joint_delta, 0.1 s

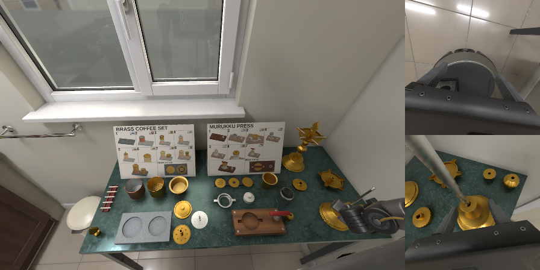R joints 49 78 -124 96 4 -54 -29, 286 -697 884, 32 -61 -73, -88 -47 0, 68. L joints -17 10 -27 25 1 1 -73, 15 312 523, 11 -2 -99, 97 -21 11, 110. Torso joints 923. Base. Camera 131 -18 1624, 71 -16 -69, -22 -98 0

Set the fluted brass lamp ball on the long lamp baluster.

R498520496570531447468500 L501500500497500502500500 B500500500
